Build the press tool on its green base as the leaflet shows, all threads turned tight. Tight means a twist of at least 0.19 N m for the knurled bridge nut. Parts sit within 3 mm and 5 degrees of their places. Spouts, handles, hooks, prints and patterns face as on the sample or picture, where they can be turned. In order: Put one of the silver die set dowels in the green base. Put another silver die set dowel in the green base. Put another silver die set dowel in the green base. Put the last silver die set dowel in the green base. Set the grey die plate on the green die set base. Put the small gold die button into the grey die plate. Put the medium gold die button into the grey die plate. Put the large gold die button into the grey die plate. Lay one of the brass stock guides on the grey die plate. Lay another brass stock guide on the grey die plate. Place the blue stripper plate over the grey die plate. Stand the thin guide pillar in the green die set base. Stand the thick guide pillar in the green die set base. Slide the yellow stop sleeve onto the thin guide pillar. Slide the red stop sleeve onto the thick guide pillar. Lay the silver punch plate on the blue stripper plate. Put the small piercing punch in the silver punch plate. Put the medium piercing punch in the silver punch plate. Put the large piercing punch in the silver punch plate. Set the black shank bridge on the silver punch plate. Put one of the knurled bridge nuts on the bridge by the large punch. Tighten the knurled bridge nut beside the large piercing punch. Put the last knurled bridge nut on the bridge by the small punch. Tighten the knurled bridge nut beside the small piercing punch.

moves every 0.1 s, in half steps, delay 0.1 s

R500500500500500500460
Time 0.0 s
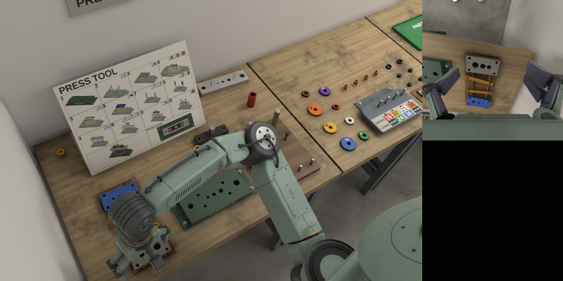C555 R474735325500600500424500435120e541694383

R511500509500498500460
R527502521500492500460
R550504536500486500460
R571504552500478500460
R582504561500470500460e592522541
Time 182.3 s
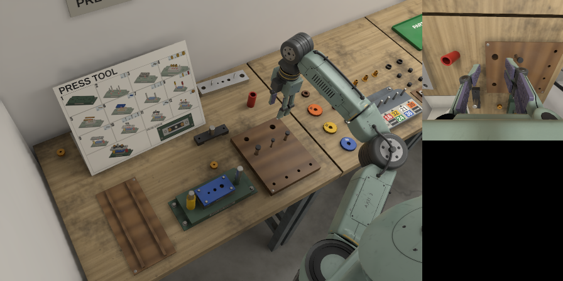C555 R571737452500600499552500415049e625701384

R511520516
R502506504
hold
hold
B501500500
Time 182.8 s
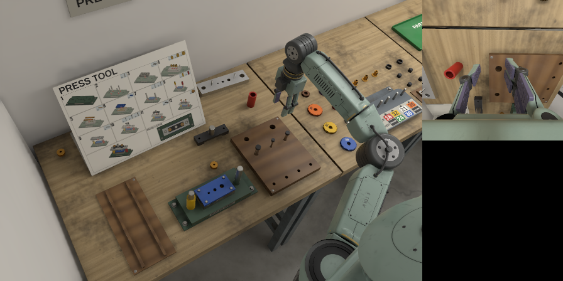C555 R577742458500600500552500415049e625703385

B509501500
B524503500
B540506500
R495506504 B550507500
B552507500
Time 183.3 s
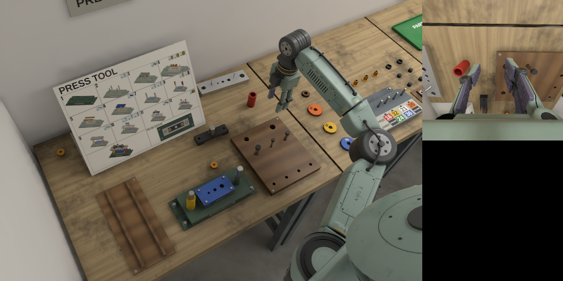C555 R570742464500600500552501415049e618703390

B545506500
B532505500
B515502500
hold
hold
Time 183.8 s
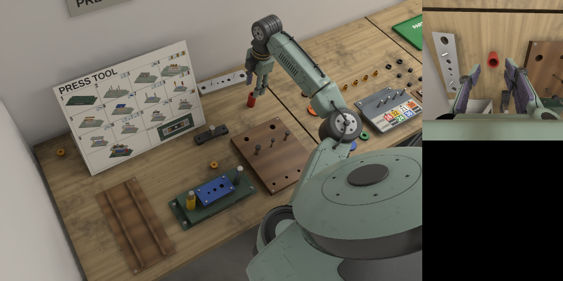C555 R554743478500600500552500415049e602703404

hold
hold
hold
hold
R500508503500500500492
R499518504
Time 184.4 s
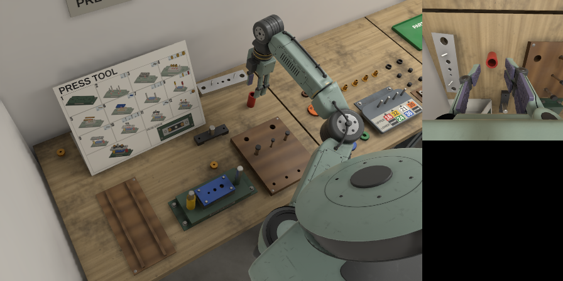C555 R555742477500600500552500415049e603703404

R500526503
R499528502
R502534501
R502540501
R500538500
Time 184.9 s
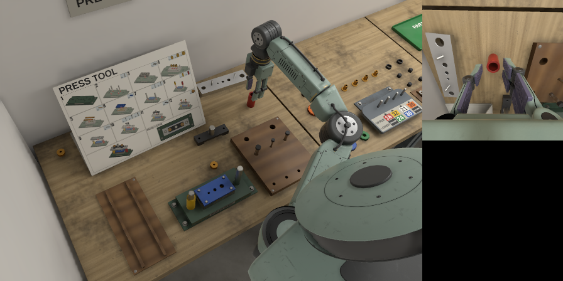C555 R555749478500600500552500415041e604707405

R500528500e506508499
R500514500
hold
hold
R500500500
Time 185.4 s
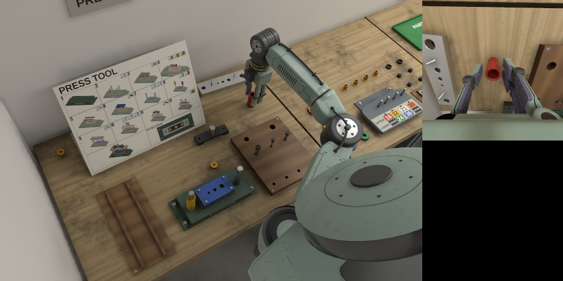C555 R555755478500600500552500415041e605710404

R500500500500500500460
hold
hold
hold
hold
hold
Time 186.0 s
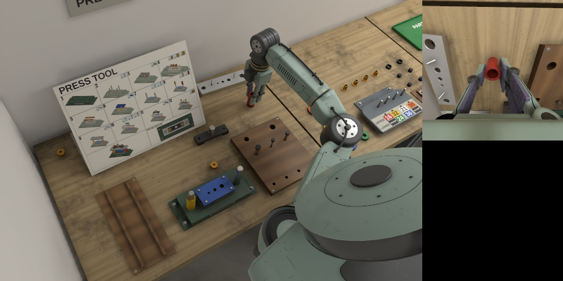C555 R555755478500600500552500415028e605710404

hold
hold
hold
hold
R500496500
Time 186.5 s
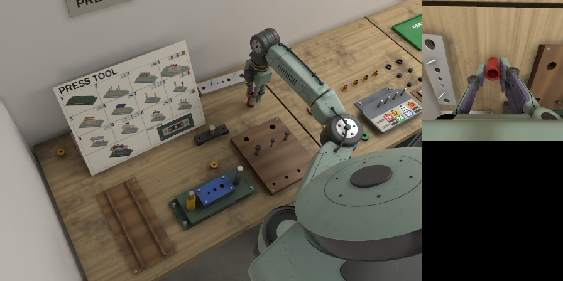C555 R555755478500600500552500415027e605710404

R501490496
R497472478
R492456455
R485450428e529470472
R483450408e538470464
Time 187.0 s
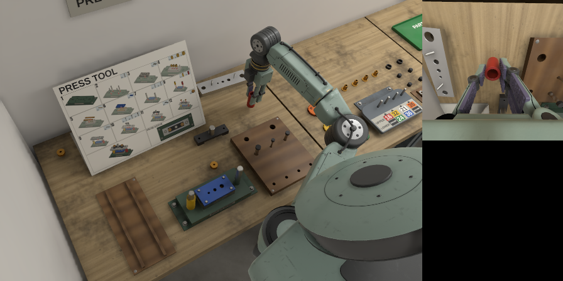C555 R553748471500600501552501415027e607707403

R480454398e541476461
R480458396e533474465
R479462393e531476463
R479460393e527476465
R479462393e523476467
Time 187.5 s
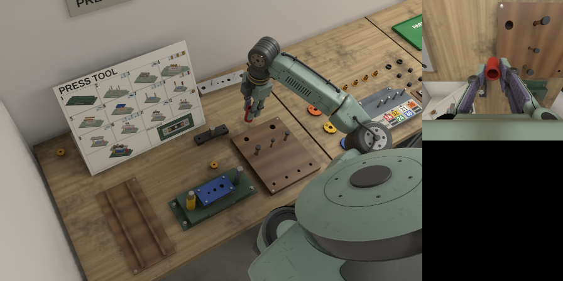C555 R549738447500600501552501415027e617700392

R478462392e520474468
R478464394e515476471
R478464392e512474471
R478468392e509472472
R478470392e506470472
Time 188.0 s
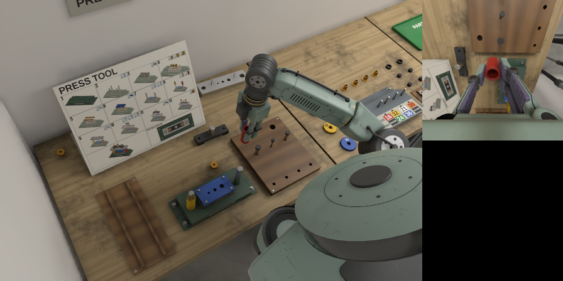C555 R543728419500600501552501415027e622693384

R478478397e503486487
R483486408e501496496
R488502437e501500498
R494514465
R495514486
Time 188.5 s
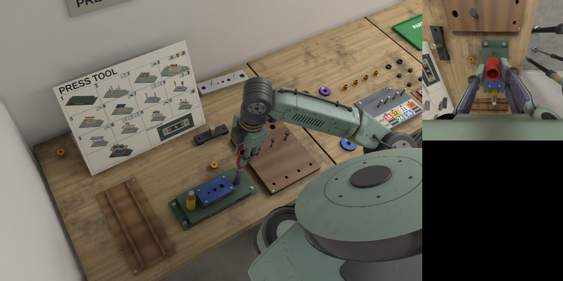C555 R538725394500600501552501415027e624689379

hold
R500500500
hold
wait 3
R501500498
R502500497
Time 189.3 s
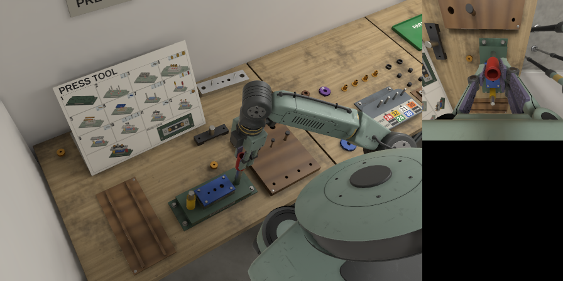C555 R538726393500600500552500415027e624690380

R501502498
R500506500
R500510500
R500510500
R500510500
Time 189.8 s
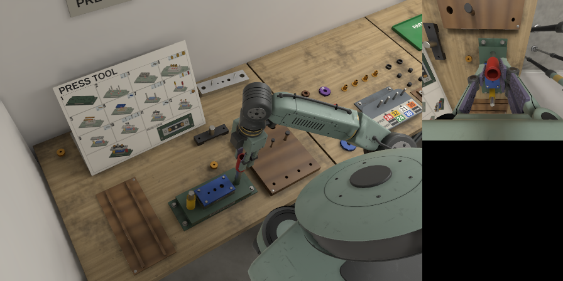C555 R538727393500600500552500415027e624691380

R500508500
hold
hold
R500500500
hold
R500512500
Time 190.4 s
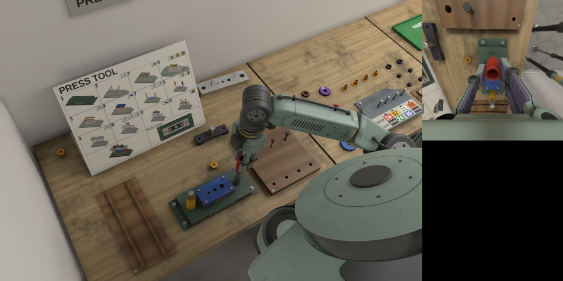C555 R538729393500600500552500415027e625692380

R500530500e506510499
R500548500e507516501
R500558500e510522503
R500560500e509526505
R500560500e509526505
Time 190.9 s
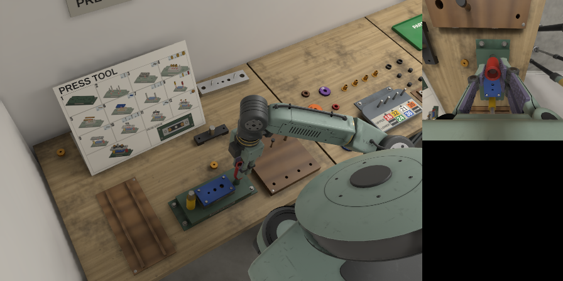C555 R538740393500600500552500415027e626695380

R500548500e506522505
R500532500e503512502
R500516500
R500506500
hold
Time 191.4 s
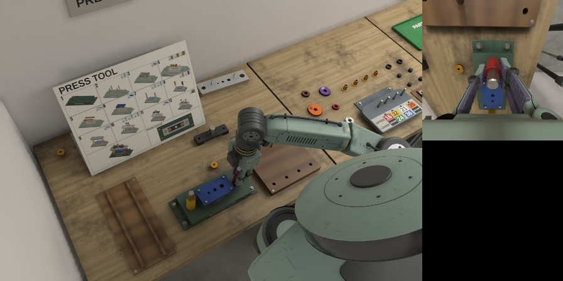C555 R538749393500600500552500415027e627699381

hold
R500500500
hold
hold
hold
R500500500500500500510
R500500500500500500508
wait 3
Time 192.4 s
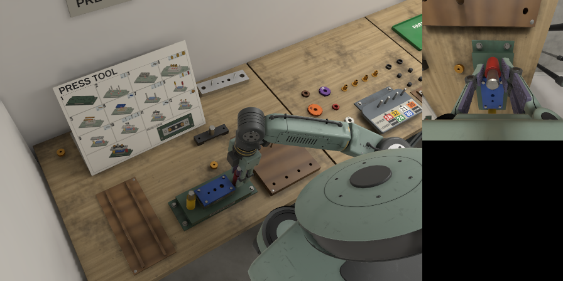C555 R538749393500600500552500415035e627699381

hold
R500488500500500500534
R501474498
R501466498
R502464501
R499452512e491478498
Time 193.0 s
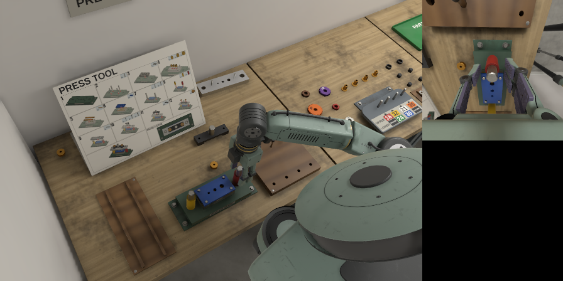C555 R538744393500600500552500415053e627698381

R497442523e487474500
R495444552e479478511
R492454582e473486525
R492472602e468490531
R491488609500502500500e467500535
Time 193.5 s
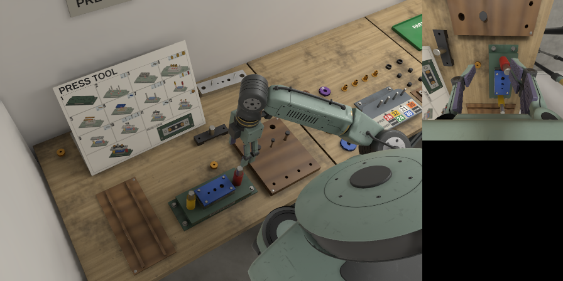C555 R537730406500600500552500415069e623693383

R491502612e465506539
R490510614503502500500e464510540
R491516612503504500500e461512541
R493520611e459514539
R491524612e457516540
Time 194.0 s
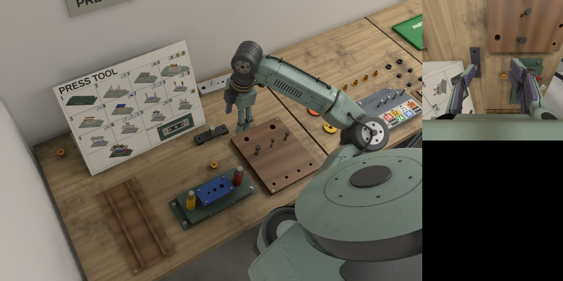C555 R535731432500600499551499414069e613694393

R491524609503502500500e454516540
R491524609e449516539
R491526612503504500500e441516540
R491528612e434518540
R491528612e428518538
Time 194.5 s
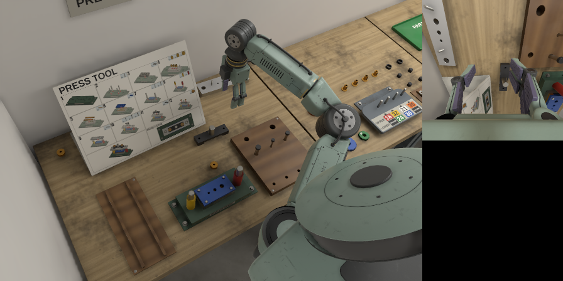C555 R533737461500600499549499413069e599699405

R490530611503502500500e419518536
R491532609
R493534601
R493534591506502499500
R494536574
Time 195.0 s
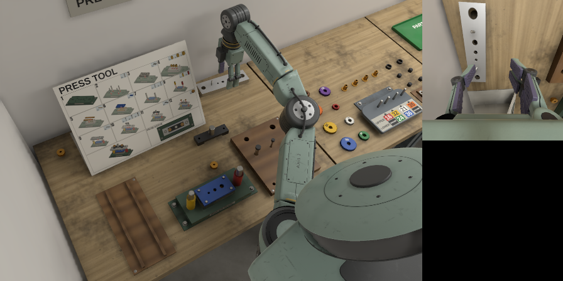C555 R531745492499600498547499412069e575704414

R495536552
R498526529
R500512513501500498500
hold
R499500502
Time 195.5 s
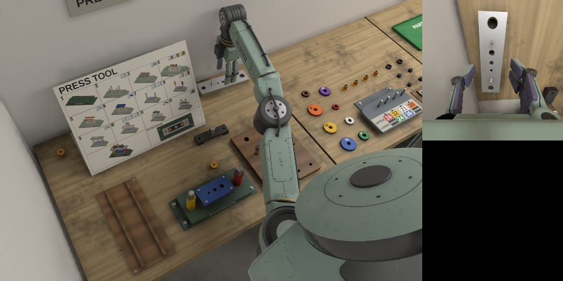C555 R530751501499600499547500412069e558708417

hold
hold
hold
hold
R500516503500502500500
R499532504
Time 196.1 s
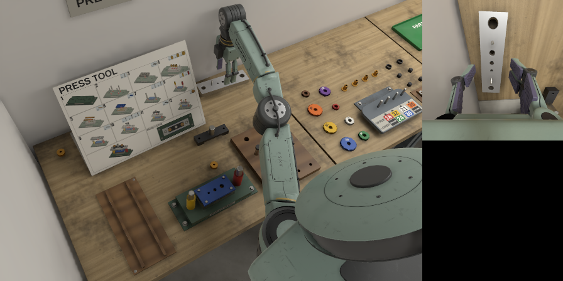C555 R530751501500600500547500412069e557708417

R498542503500502500500
R499542502500502500500
R500538500
R500530500
R500518500
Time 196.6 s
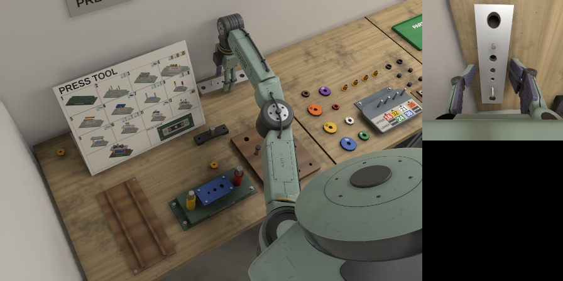C555 R530761502500600500545500411069e560713418

hold
hold
R500498500500500500460
R500498500500500500460
R500500500500500500460
R500500500500500500460
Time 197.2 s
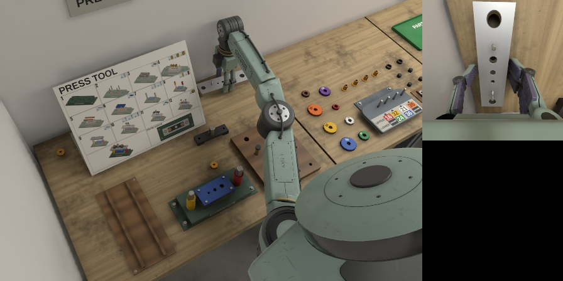C555 R530763502500600500545500411062e561714418

R500500500500500500460
R500500500500500500490
R500500500500500500490
R500500500500500500490
hold
